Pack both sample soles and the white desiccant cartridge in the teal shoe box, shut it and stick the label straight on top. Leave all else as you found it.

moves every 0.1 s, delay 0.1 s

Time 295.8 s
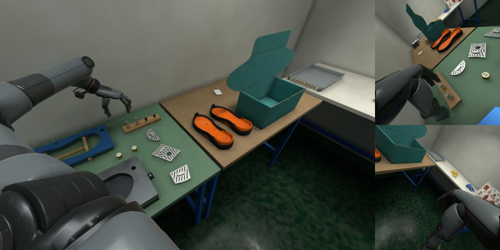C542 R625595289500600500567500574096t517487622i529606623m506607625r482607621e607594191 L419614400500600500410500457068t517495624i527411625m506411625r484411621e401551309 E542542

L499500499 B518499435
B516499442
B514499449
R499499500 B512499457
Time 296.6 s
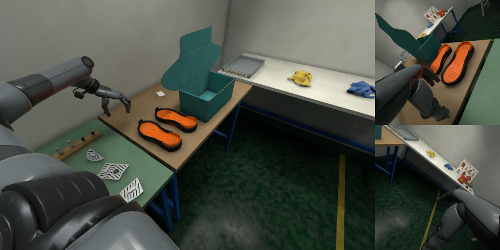C542 R624595289500600500567500574096t517487622i529606623m506607625r482607621e606594194 L418614400500600500410500457068t517495624i527411625m506411625r484411621e397552306 E542542

B511500504
R500500501 B521500508
B531500513
B539500517
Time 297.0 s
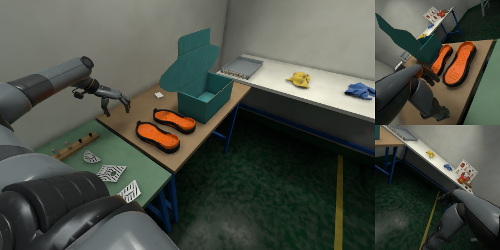C542 R625594290500600500567500574096t517487622i529606624m506607625r482607621e609594197 L419614400501600500410501457068t517495624i527411625m506411625r484411621e399552307 E542542

B547501521
L498501500 B554501524
R500500501 B561501525
B565502525
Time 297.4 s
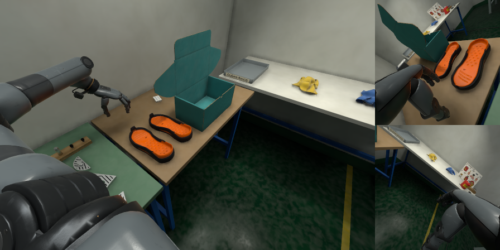C542 R624595290500600500567500574096t517487622i529606624m506607625r482607621e610594198 L418614400501600500410500457068t517495624i527411625m506411625r484411621e399552308 E542542

B568502527
B569502527
B570502525
B569502525
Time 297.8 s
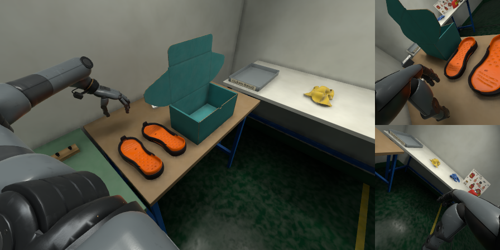C542 R624595290500600500567500574096t517487622i529606623m506607625r482607621e609594198 L418614400500600500410500457068t517495624i527411625m506411625r484411621e399552307 E542542

B567502525
B563502523
B559502520
L499499499 B552502517
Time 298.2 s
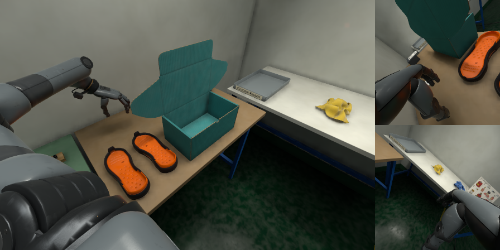C542 R624595290500600500567501574096t517487622i529606623m506607625r482607621e609594197 L418614399500600500410500457068t517495624i527411625m506411625r484411621e398552307 E542542

L500499499 B545501514
R499499498 B536501511
B528501508
B518501506
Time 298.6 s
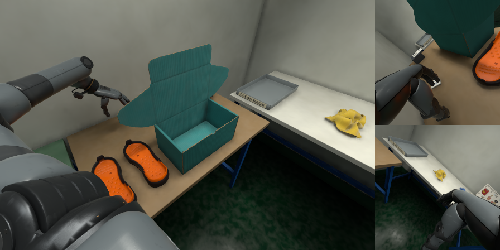C542 R624595289500600499567501574096t517487622i529606623m506607625r482607621e607594195 L418614399500600500410500457068t517495624i527411625m506411625r484411621e397552305 E542542

B509501501
hold
hold
hold
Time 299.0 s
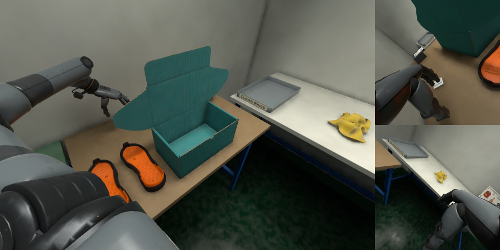C542 R624595290500600500567500574096t517487622i529606623m506607625r482607621e607594194 L418614400500600500410500457068t517495624i527411625m506411625r484411621e397552305 E542542

hold
hold
hold
hold
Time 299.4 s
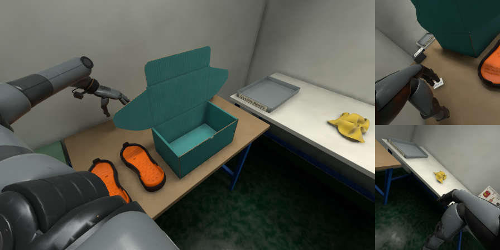C542 R624595290500600500567500574096t517487622i529606623m506607625r482607621e607594194 L418614400500600500410500457068t517495624i527411625m506411625r484411621e397552305 E542542

L507506505 B500500500
L515513512
L520518517500501500500
L522520518
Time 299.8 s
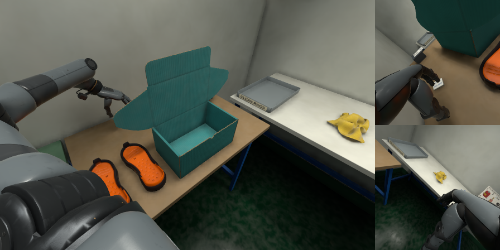C542 R624595290500600500567500574096t517487622i529606623m506607625r482607621e607594195 L422618403500600499410500457068t517495624i527411625m506411625r484411621e401553311 E542542

L522519519
L522519518
L522520518501501500500
L522521518
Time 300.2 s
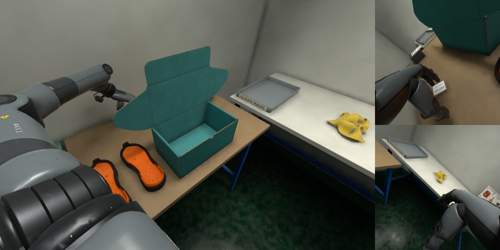C542 R624595290500600500567500574096t517487622i529606623m506607625r482607621e607594194 L432626411500600499409500458068t517495624i527411625m506411625r484411621e407560319 E542542

L522521518
L521520517
L516520512501501501500
L509520506
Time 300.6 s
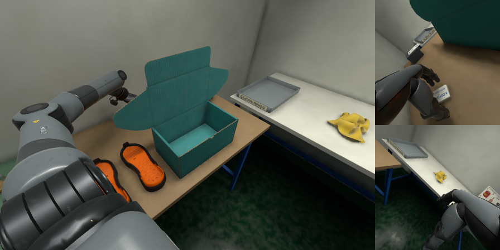C542 R624595290500600500567500574096t517487622i529606623m506607625r482607621e607594194 L441635418501600499409500459068t517495624i527411625m506411625r484411621e416569326 E542542

L503518502501500500500
L500515500
L499510500
hold
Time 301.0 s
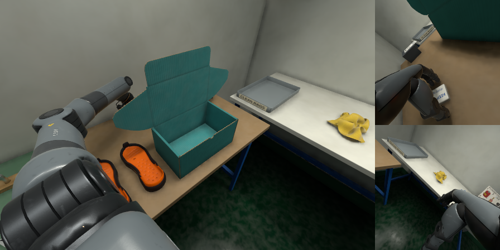C542 R624595290500600500567500574096t517487622i529606623m506607625r482607621e607594194 L442643419500600500409500459068t517495624i527411625m506411624r484411621e418573327 E542542

hold
hold
Lt500498500i500501499m500503500r500503500
Lt500492500i499506499m500508500r501508500
Lt500489500i499511500m500512500r501512500
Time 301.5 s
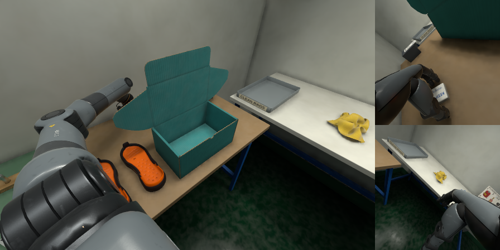C542 R624595290500600500567500574096t517487622i529606623m506607625r482607621e607594194 L442643419500600500409500459066t517495624i527412625m506412624r484412621e418573327 E542542

Lt500489500i499513500m500512500r501512500
Lt500490500i499512500m500512500r501511500
Lt500491500i500505500m500505500r500505500
L500501500t500498500i500505500m500505500r500504500
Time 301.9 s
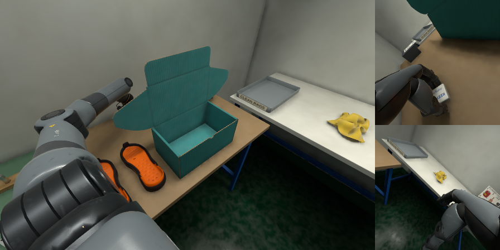C542 R624595290500600500567500574096t517487622i529606623m506607625r482607621e607594195 L442643419500600500409500459041t517483624i526425625m506426624r485426621e418573327 E542542

Lt500497499m500501500r500504500
Lt501485497i499509498m500504499r500503499
Lt502474493i499514497m500506498r500504499
Lt502474494m500507498r500504499
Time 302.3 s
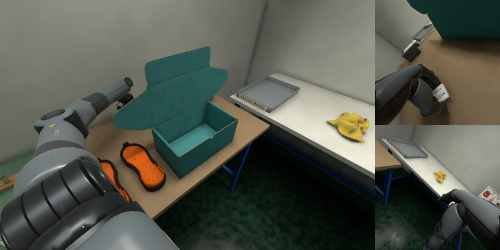C542 R624595290500600500567500574096t517487622i529606623m506607625r482607621e607594194 L442643419500600500409500459038t517482623i526427624m506427624r485428621e418573327 E542542

Lt502474494i499515497m500509498
Lt501476494
Lt501478495i499514497m500508498r500503499
Lt501480495i499512497m500507498
Lt501483497i499510498m500506499
R500496500e500496500 L500497500t501484497r500502500e500493501
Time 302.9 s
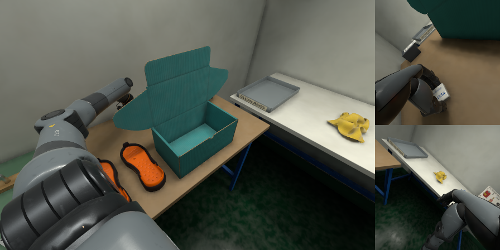C542 R624595290500600500567500574096t517487622i529606623m506607625r482607621e607594194 L442643419500600500409500459037t517481623i526428625m506428625r485428621e418573327 E542542

R500490500e500490500 L500491500t501485497i499509498e500487501
R500483500e500483500 L500483500m500505498e500482500
R500478499e500479500 L500477500t500486498i499508499e499478500
R500473499e501477502 L500472500e498475499
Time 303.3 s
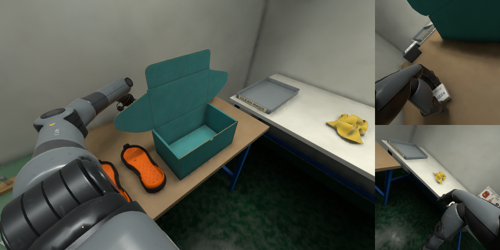C542 R624595290500600500567500574096t517487622i529606623m506607625r482607621e607593194 L442643419500600500409500459037t517482623i526428624m506428625r485428621e418571327 E542542

R500474500e501477502 L500473500t501485498m500505499e498476499
R500477501e501478501 L500477500t501484497e499478500
R500481500e500480499 L500481500e500480500
R500482500e499481499 L500481500e500481500
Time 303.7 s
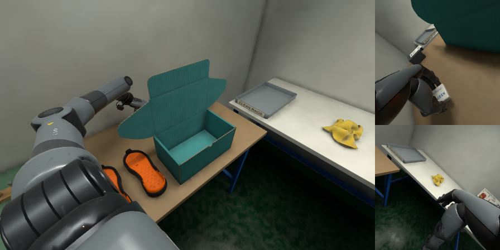C542 R624593290500600500567500574096t517487622i529606623m506607625r482607621e607592195 L442641419500600500409500459037t517482624i526428625m506428625r485428621e417570327 E542542

R500481499e499480499 L500480500t501486497e500480500
R500479499e500479500 L500478499e500479500
R500478500e500479500 L500478499e500479500
R500477500e500478501 L500478500e500478500
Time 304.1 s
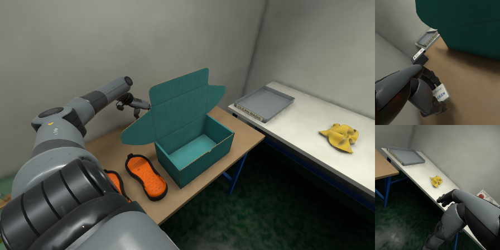C542 R624593290500600500567500574096t517487622i529606623m506607625r482607621e607592195 L442641419500600500409500459037t517482623i526428625m506428625r485428621e417570326 E542542

R500479500e500479500 L500480500e501479500
R500481500e500480499 L500481500e501480500
R500486500e499482497 L500485500e502482501
R500491500e498487497 L500490500e502488501
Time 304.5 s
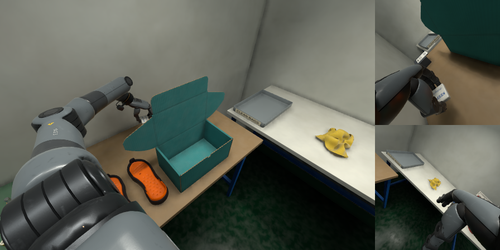C542 R624594290500600500567500574096t517487622i529606623m506607625r482607621e607593195 L442642419500600500409500459037t517482623i526428625m506428625r485428621e418571327 E542542

hold
hold
R500500500 L500500500
hold
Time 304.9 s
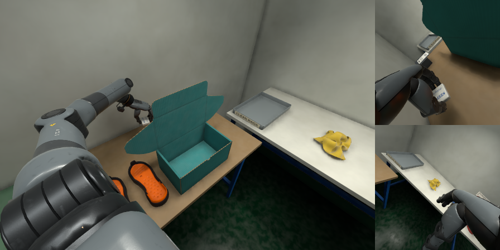C542 R624595290500600500567500574096t517487622i529606623m506607625r482607621e607594194 L442643419500600500409500459037t517482623i526428625m506428625r485428621e418573327 E542542

hold
L492500489500499500500
L483502477
L473503466500498501500
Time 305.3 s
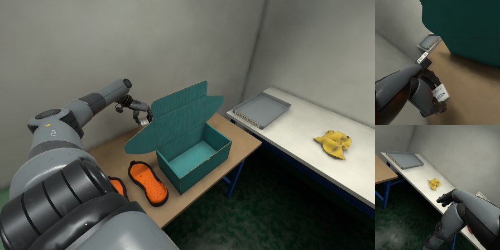C542 R624595290500600500567500574096t517487622i529606623m506607625r482607621e606594194 L438644414500600500409500458037t517482623i526428625m506428625r485428621e412570322 E542542

L468504459499498501500
L467505455499498501500e470471468
L467505454499498501500
L468506454499498501500
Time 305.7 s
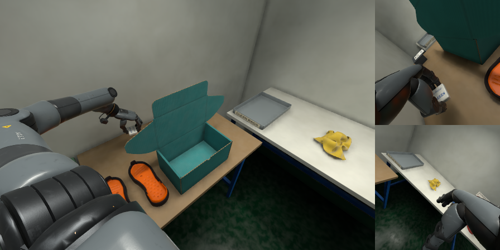C542 R624595290500600500567500574096t517487622i529606623m506607625r482607621e607594194 L423646394498600500411498455037t517482623i526428625m506428625r485428621e399559309 E542542

L469506452498498500500
L473505449498500499500e477506451
L478504447499503498500t502485498e480520444
L486503444500505497500e485527439
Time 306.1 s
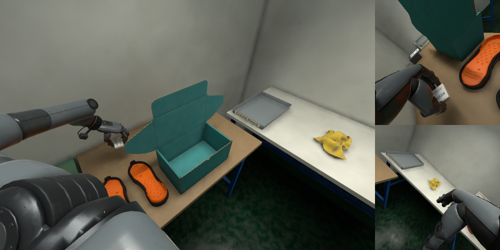C542 R624595290500600499567500574096t517487622i529606623m506607625r482607621e607594194 L414647375499600499411499455037t517482623i526428625m506428625r485428621e390560288 E542542

L496502443500508496500e493530440
L505502443500510495500e500533443
L513501445500512494500e507534447
L520501447500514493500t501487498e513535451
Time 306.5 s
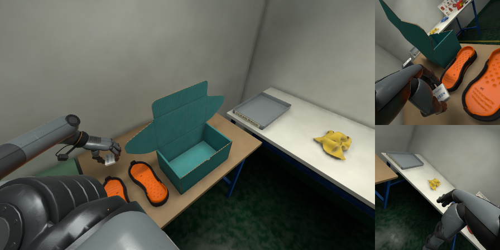C542 R624595290500600500567500574096t517487622i529606623m506607625r482607621e607594195 L415647352506600501405506468037t517482624i526428625m506428625r485429621e389573263 E542542

L525500449500515492500e519537456
L528500450500515491500i500507498e524536460
L531499452500515491500e529536463
L537496458500513492500e533535468
